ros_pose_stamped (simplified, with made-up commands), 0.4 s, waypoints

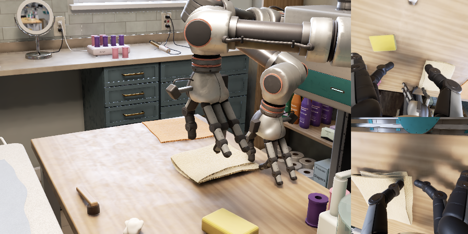R 397 81 29, 3 -21 -98, -14 97 -22, 22, tips 0 -22 146, 23 103 129, 0 18 147, -23 99 132. L 629 189 168, 0 1 -100, 12 -99 -1, 68, tips 0 44 145, 23 -100 131, 0 -43 147, -23 -100 131. Base. Camera 1076 928 506, -43 -84 -32, -89 45 1
right_pose: {position: {x: 0.3972, y: 0.0807, z: 0.0288}, orientation: {x: -0.071, y: 0.992, z: -0.109, w: 0.010}}
right_gripper: {position: 0.0218}
right_thumb: {thumb_x: 0.0000, thumb_y: -0.0218, thumb_z: 0.1461}
right_index: {index_x: 0.0230, index_y: 0.1028, index_z: 0.1291}
right_middle: {middle_x: 0.0000, middle_y: 0.0177, middle_z: 0.1466}
right_ring: {ring_x: -0.0230, ring_y: 0.0993, ring_z: 0.1321}
left_pose: {position: {x: 0.6290, y: 0.1886, z: 0.1680}, orientation: {x: -0.998, y: -0.061, z: 0.000, w: 0.004}}
left_gripper: {position: 0.0685}
left_thumb: {thumb_x: 0.0000, thumb_y: 0.0436, thumb_z: 0.1448}
left_index: {index_x: 0.0230, index_y: -0.1004, index_z: 0.1312}
left_middle: {middle_x: 0.0000, middle_y: -0.0426, middle_z: 0.1467}
left_ring: {ring_x: -0.0230, ring_y: -0.1005, ring_z: 0.1311}
base: {forward: 0.0000, left: 0.0000, turn_left: 0.000}

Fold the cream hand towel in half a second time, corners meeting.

right_pose: {position: {x: 0.3978, y: 0.0747, z: 0.0662}, orientation: {x: -0.071, y: 0.992, z: -0.108, w: 0.009}}
right_gripper: {position: 0.0202}
right_thumb: {thumb_x: 0.0000, thumb_y: -0.0196, thumb_z: 0.1450}
right_index: {index_x: 0.0230, index_y: 0.1026, index_z: 0.1287}
right_middle: {middle_x: 0.0000, middle_y: 0.0183, middle_z: 0.1471}
right_ring: {ring_x: -0.0230, ring_y: 0.1030, ring_z: 0.1285}
left_pose: {position: {x: 0.6289, y: 0.1883, z: 0.1681}, orientation: {x: -0.998, y: -0.062, z: 0.000, w: 0.006}}
left_gripper: {position: 0.0677}
left_index: {index_x: 0.0230, index_y: -0.1033, index_z: 0.1283}
left_middle: {middle_x: 0.0000, middle_y: -0.0430, middle_z: 0.1465}
left_ring: {ring_x: -0.0230, ring_y: -0.1033, ring_z: 0.1283}
base: {forward: 0.0001, left: -0.0006, turn_left: 0.000}
